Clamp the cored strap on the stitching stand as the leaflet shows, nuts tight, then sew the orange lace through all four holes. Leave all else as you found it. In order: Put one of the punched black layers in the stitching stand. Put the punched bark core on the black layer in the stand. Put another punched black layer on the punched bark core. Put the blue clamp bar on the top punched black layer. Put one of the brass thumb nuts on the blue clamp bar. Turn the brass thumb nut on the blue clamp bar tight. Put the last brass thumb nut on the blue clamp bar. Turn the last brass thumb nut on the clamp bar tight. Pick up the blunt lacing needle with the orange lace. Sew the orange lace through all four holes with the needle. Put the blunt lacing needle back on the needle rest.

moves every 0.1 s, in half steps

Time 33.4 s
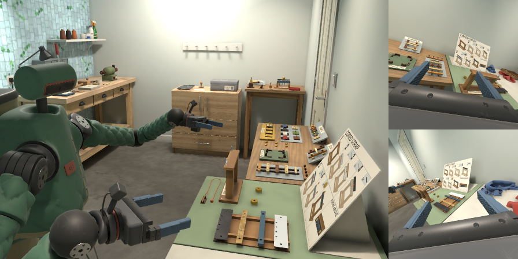C515 R491591422582507556556504417110e359678385 L526597621588507453455485412110e410647738

R498496502 L498498502
R498494502 L498496502
R498488502e502488498 L498488502e502494498
R498478502e502480498 L497480504e502484498
R497470504e502470498 L497470504e502476498
R497464504e500462498 L498464502e503470496
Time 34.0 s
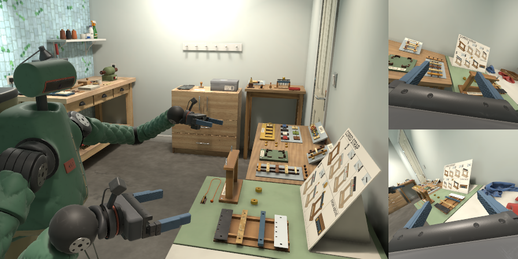C515 R491587422582507556556504417110e359675385 L526594621588507453455485412110e410644738

R498454502e502454498 L498456502e505462497
R498448502e505450497 L498450502e504458499
R498440502e505444493 L498442502e509452497
R498444502e505446495 L498444502e507452497
R498448502e503450496 L497450504e504456499
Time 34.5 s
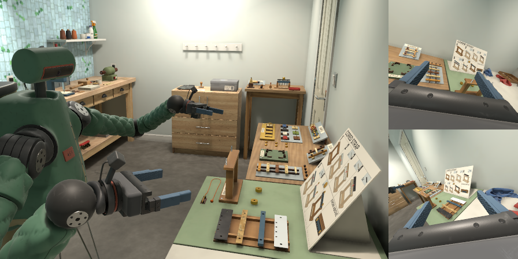C515 R491574422582507556556504417110e360661384 L526580621588507453455485412110e411631738

R498454502e503454496 L497456504e502460498
R498456502e502458498 L498458502e505464497
R497456504e502456498 L498456502e505462497
R497458504e500458498 L498460502e502464498
R496454501e503456496 L497456504e505462497
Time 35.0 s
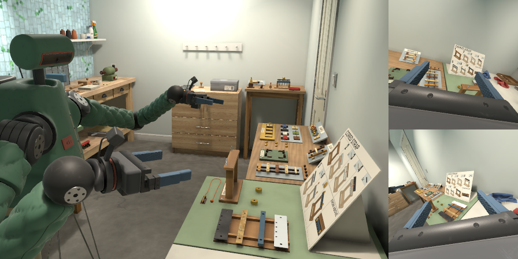C515 R491563422582507556556504417110e360650384 L526569621588507453455485412110e411620738

R496456501e503456496 L498458502e505464497
R498456502e502456498 L498456502e505462497
R498458502e502456500 L498460502e503462496
R497454504e502454498 L497456504e502462498
R497456504e502454498 L497456504e503462496
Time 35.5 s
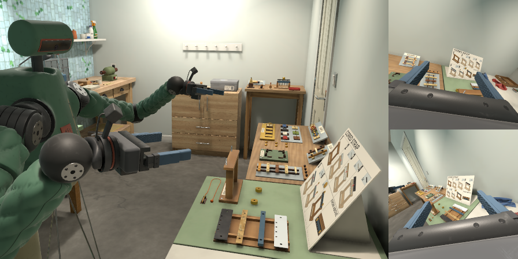C515 R491552422582507556556504417110e360639384 L526558621588507453455485412110e411609738

R498454502e502454498 L497454504e505460497
R498454502e503454496 L498454502e505460497
R497452504e503452496 L498454502e505460497
R497454504e502454498 L498456502e503462496
R498452502e502452498 L495454503e503460496
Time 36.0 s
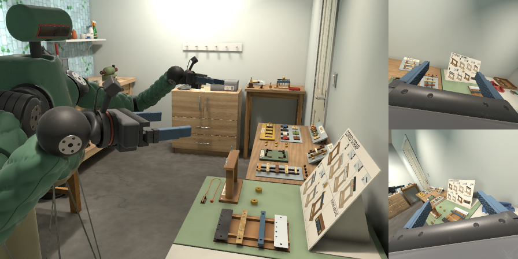C515 R491540422582507556556504417110e360628384 L526546621588507453455485412110e411597738

R496452501e503450496 L495452503e504458499
R496452501e503452496 L498454502e507460497
R497456504e502456498 L498458502e505462497
R497454504e502454498 L497456504e505460497
R498456502e502454498 L497456504e505462497
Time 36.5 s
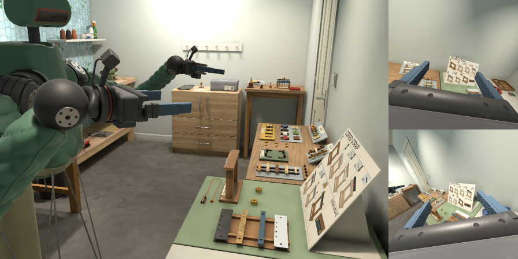C515 R491528422582507556556504417110e360616384 L526534621588507453455485412110e411585738

R498458502e502456498 L498458502e505462497
R497462504e500460500 L498464502e501464496
R495470503e500468502 L497472504e500474498
R496480501e502478500 L497482504e503486496
R498488502 Le505496497
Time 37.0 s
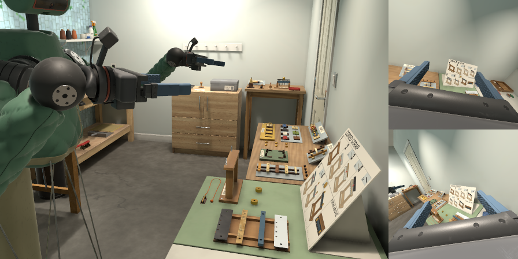C515 R491520421582507556556504417110e359608385 L526526621588507453455485412110e410577738

L498496502
hold
hold
hold
hold
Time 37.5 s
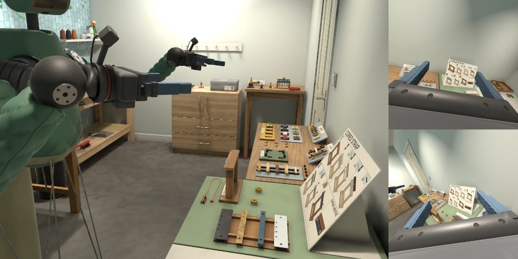C515 R491520421582507556556504417110e359607385 L526526621588507453455485412110e410576738

B498505495
R497496504 B495517486
L495496507 B491530475
B488541466
B485550458
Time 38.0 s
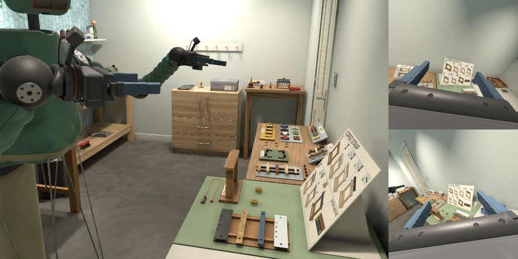C515 R474520424587507549549504413110e343607396 L526526620584507446447485416110e417575746

B485553456
B485553456
B486549459
B488542465
B491530475
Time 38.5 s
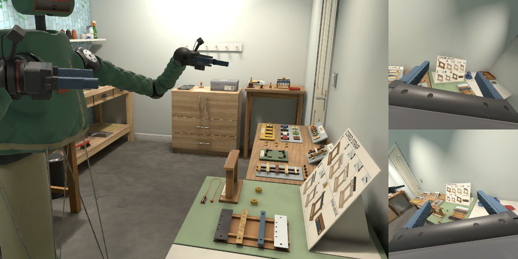C515 R447520433593507536535504407110e312607425 L527526619575507434436484425110e440577758

B495516487
hold
hold
hold
hold
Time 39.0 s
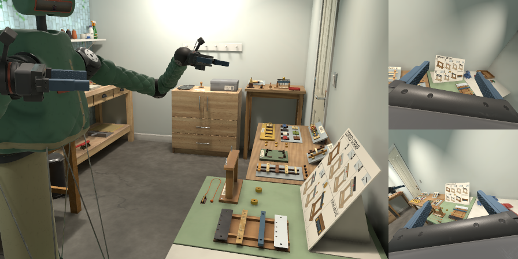C515 R444521432594507534534504406110e307607430 L527526617574508433435485426110e443576759

hold
hold
hold
hold
hold
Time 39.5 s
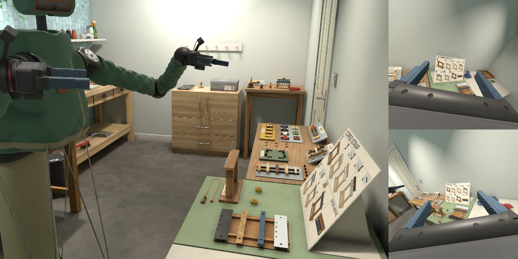C515 R444520433594507534534504406110e307607430 L527526618574507433435485426110e442576760

R500500502500500500460
R509506508498498502460
R524514512493496505460
R549530520488494510468
R572548528484492513500
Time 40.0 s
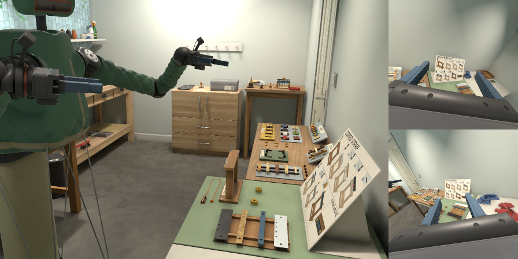C515 R450524435592512537537501407057e308603427 L527526618574507433435485426110e442576760

R584556532481490515500
R584558532481488515500
R584558532481486515500
R582556532481486515500
R574550529482488513500
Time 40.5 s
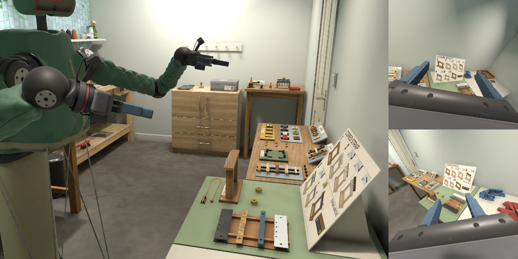C515 R476542444583534544549491413057e316583415 L527526618574507433435485426110e442576760

R566546527484490512500e540386454
R557540524486490510500e537384460
R546532518488492510500
R534524514492494509500e552486490
R530522513493494507500e564546505
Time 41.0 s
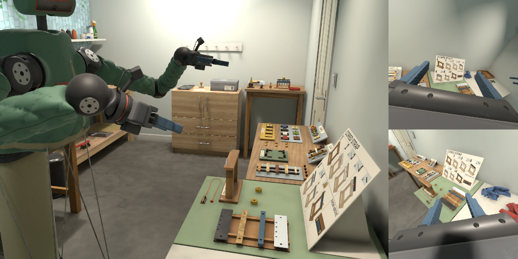C515 R489552448577545546556487418057e326562407 L527526618574507433435485426110e442576760

R530522513493494505500e573568512
R540528515491492507500e590586521
R557538524488490510500e613584527
R570546528486488512500
R576550531486484512500
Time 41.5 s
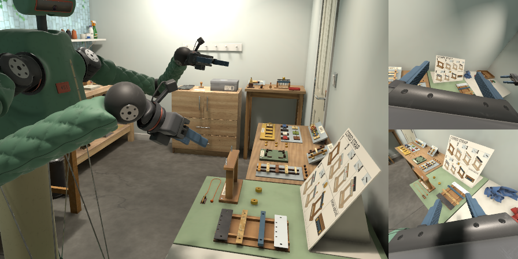C515 R505563454567556548566484426057e349580412 L527526618574508433435485426110e442576760

R580554532484482513500
R584558532483482515500
R584556530483482515500
R584558530484482513500
R580554530486482512500
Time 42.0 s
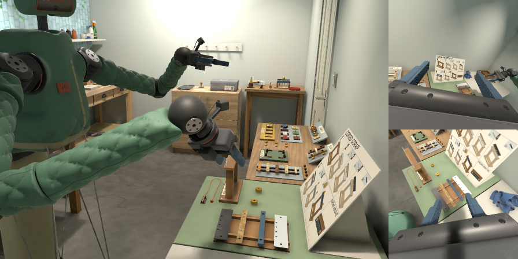C515 R528580462550572549580484442057e380586421 L527526618574507433435485426110e442576760

R580558530486482514500
R577558527488482514500
R575566527488482514500
R571574524488480514500
R565578521488480514500
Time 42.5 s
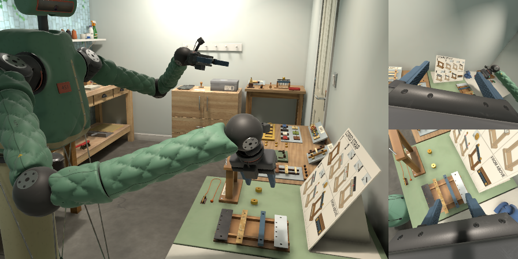C515 R550599469530583548591491460057e408586434 L527526618574507433435485426110e442576760

R561580520488480514500
R558580520488480514500e599494577
R554580517490482513500
R544576515492484511500
R533566510495488507500
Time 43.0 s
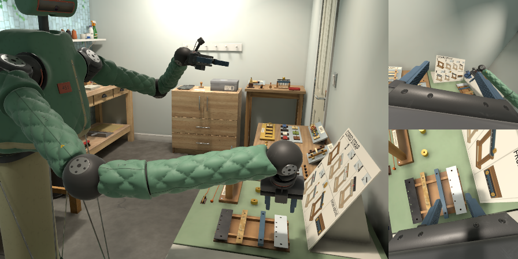C515 R565621474511589544597500477057e430584451 L527526619574507433435484426110e442576760

R513544504
R502526500498500500500
R497510495498500500500
hold
hold
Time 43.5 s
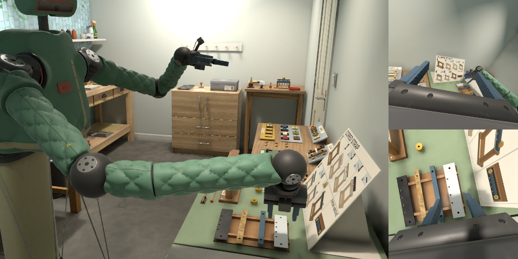C515 R566626474510590543598500478057e433584455 L527526619574507433435485426110e442576760

hold
hold
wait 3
R496496499
R494494499
R494494497
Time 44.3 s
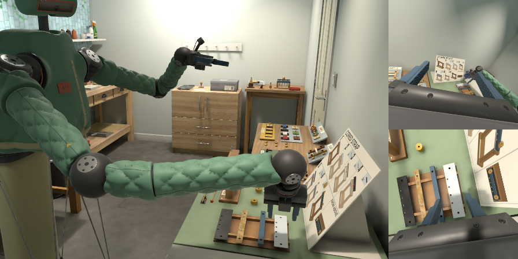C515 R566626474510590543598500478057e433584455 L527526619574507433435485426110e442576760

hold
R496496499
hold
R496498499
R499506504
R502520512
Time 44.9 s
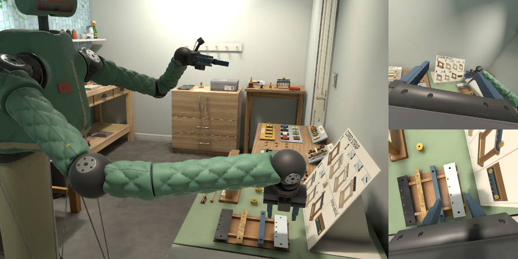C515 R566626475510590543598500478057e433584455 L527526619574507433435485426110e442576760

R504536525
R507550532
R506550527
R502540514
R499526506
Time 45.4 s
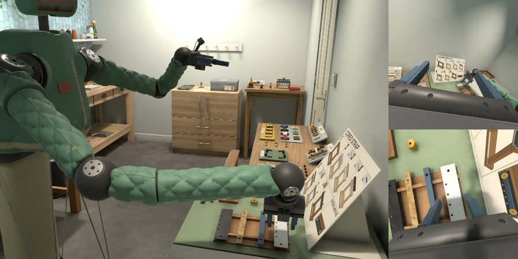C515 R568638481510590543598500478057e435588459 L527526619574507433435484426110e442576760

R498516502
R496508499
hold
hold
R498496500500502500500
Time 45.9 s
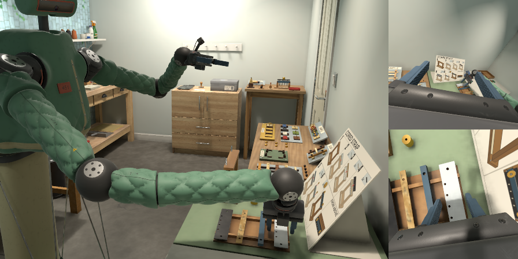C515 R567641481510590543598500478057e435589460 L527526619574507433435485426110e442576760

hold
hold
R496498497500500500460
R496496497500500500460
R498496500500500500460
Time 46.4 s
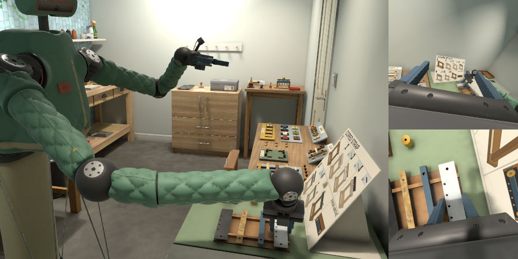C515 R568641481510590543597500477038e435589460 L527526619574507433435485426110e442576760

R498496500500500498460
hold
R496498499500500500500
hold
hold
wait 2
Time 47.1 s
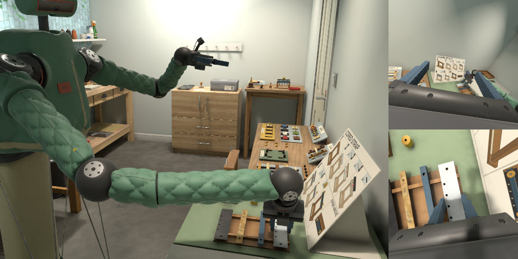C515 R568641481510590543597500477038e434589460 L527526619574507433435485426110e442576760

R496486497
R496472499
R495454507
R489440518
R480430537e504496503
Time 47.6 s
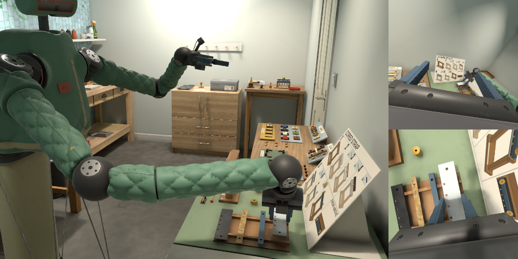C515 R566631484510590543597500477038e434587458 L527526619574507433435485426110e442576760

R472426556
R468426572
R466428571
R466430573
R466434571
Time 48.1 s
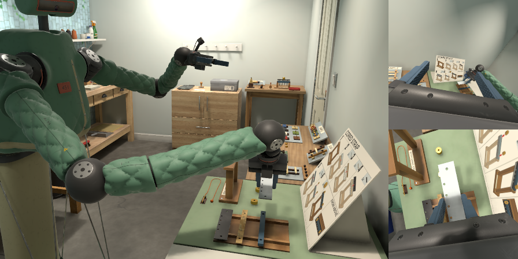C515 R558612503510590542597500477038e430588454 L527526619574507433435485426110e442576760

R468438572
R470444572502498500500
R476460569
R481474568e521508530
R486484562e521512532
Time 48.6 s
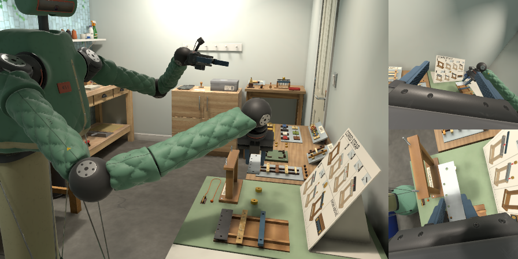C515 R552602521510590543598500478038e432588456 L527526619574507433435485426110e442576760

R487488555
R490492539
R492492525
R494494511
hold
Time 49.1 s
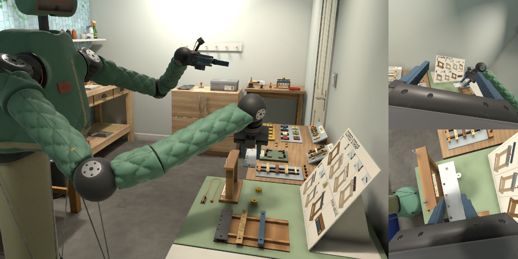C515 R550600531510590543598500478038e434589459 L527526619574507433435485426110e442576760

hold
R498498500
R498498500
hold
hold
R490496509
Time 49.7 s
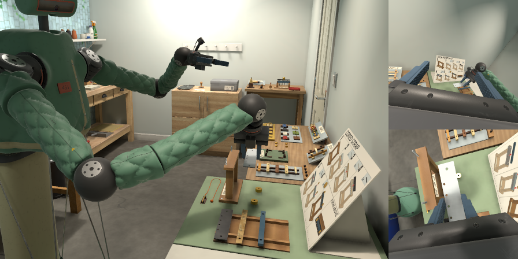C515 R550600531510590543598500478038e434589459 L527526619574507433435485426110e442576760

R480496523
R466498545
R457498562
R449498573500500500500
R450498571
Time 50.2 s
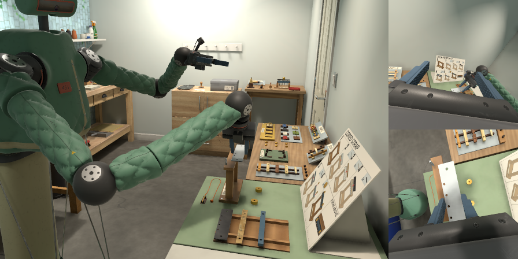C515 R540601546510590543597500478038e433592460 L527526619574507433435485426110e442576760

R453502565e504524525
R463502551
R477502531
R488502512
hold
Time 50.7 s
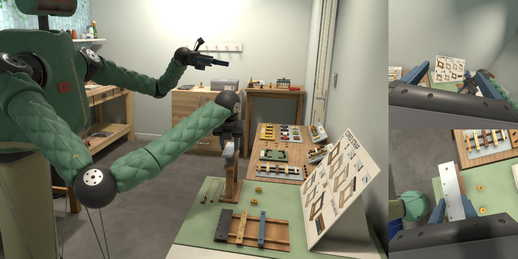C515 R534602556510590543597500478038e432596463 L527526619574507433435485426110e442576760

R496498497500502500500
R498498498
hold
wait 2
R496500497
R496502497
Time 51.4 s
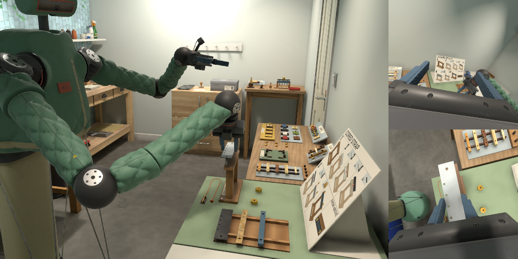C515 R534602556510590543597500477038e432597463 L527526619574507433435485426110e442576760

R496506497
R498508500
R498508500
R496508499
hold
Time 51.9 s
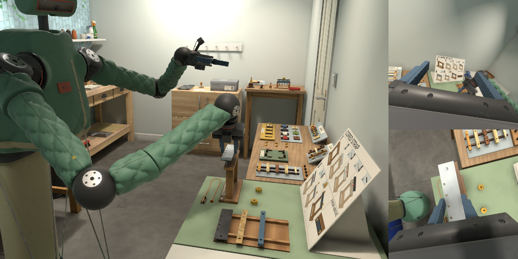C515 R534605556510590543597500477038e431598463 L527526619574507433435485426110e442576760

hold
R498496498
hold
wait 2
R498504500
R498512500
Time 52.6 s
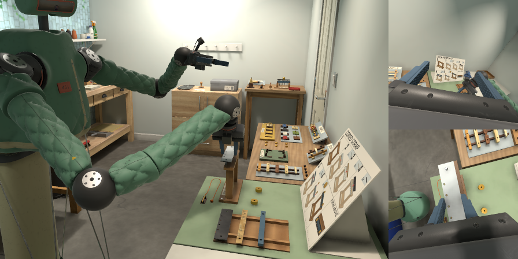C515 R534606556510590543597500477038e431598463 L527526619574507433435485426110e442576760

R496516499
R496514499
hold
hold
hold
R498498498500500500515
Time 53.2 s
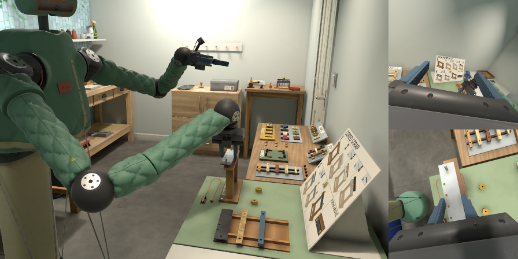C515 R534609556510590543597500477038e430599463 L527526619574507433435485426110e442576760

hold
hold
hold
hold
hold
R496488499
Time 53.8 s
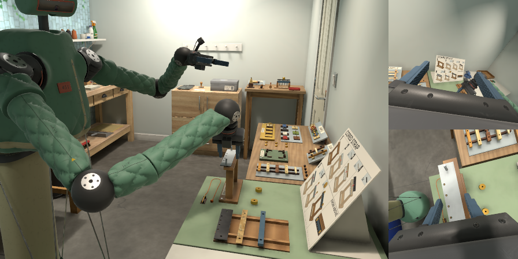C515 R534609556510590543597500477053e430599463 L527526619574507433435485426110e442576760

R496476497
R495460493
R495452483
R489460458
R481476430e481492470
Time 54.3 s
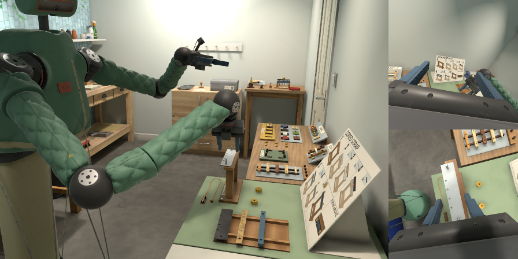C515 R532600550510590543597500477053e430595459 L527526619574507433435484426110e442576760

R477488409e466496460
R474498398498498500483e459496455
R483508398
R492520401
R504534405
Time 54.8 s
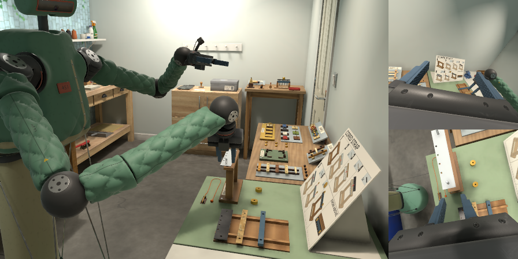C515 R529603523510590542597500478036e418594446 L527526619574507433435485426110e442576760

R511544407498500502500
R516550405
R516550403
R516552403
R515548407498502500500
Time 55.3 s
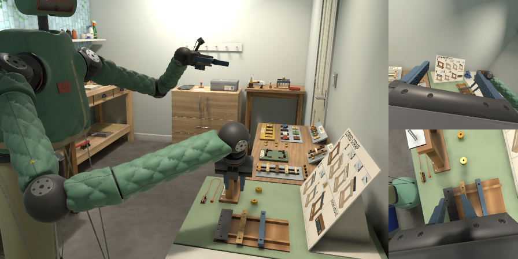C515 R534617498509591541597500478036e410593440 L527526619574507433435485426110e442576760

R515548409e498506502
R514544415498500500500
R509534437
R504518462
R501508482
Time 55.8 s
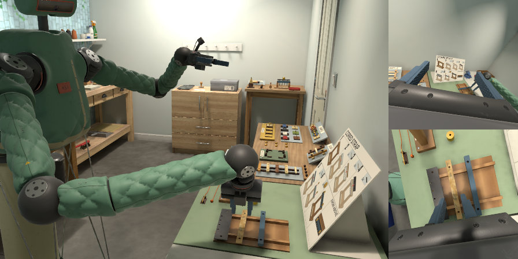C515 R537627481509591541597500477036e408594438 L527526618574507433435485426110e442576760

hold
hold
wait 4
R500498500
hold
hold
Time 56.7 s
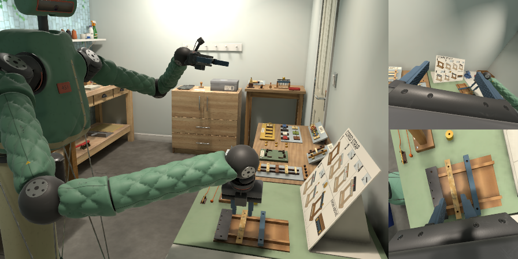C515 R537627481509591540597500477036e408594438 L527526618574507433435485426110e442576760

hold
R499508508
R501522518
R505540529
R509548534
R506546527
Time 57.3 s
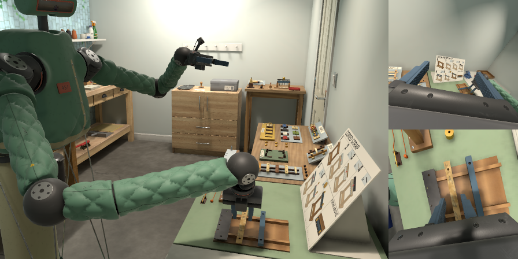C515 R539635486509591540597500477036e409597442 L527526619574507433435485426110e442576760

R502536514
R499526506
R498516502
hold
hold
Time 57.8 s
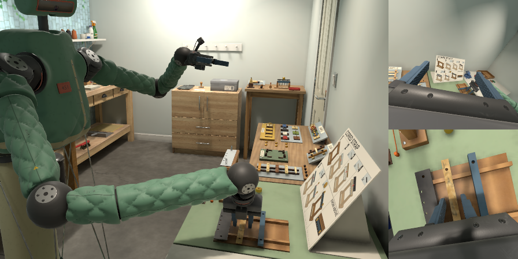C515 R539642489509591540597500477036e410600444 L527526619574507433435485426110e442576760

hold
hold
R498498498500502500464
hold
R496498499500500500500
hold
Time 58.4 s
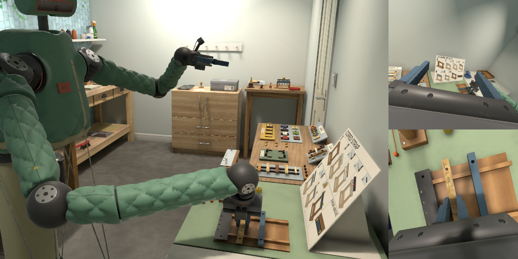C515 R539642489509591540597500477017e410600444 L527526619574507433435485426110e442576760

hold
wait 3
R498486500
R498472500
R493446505
R488426514e512486500
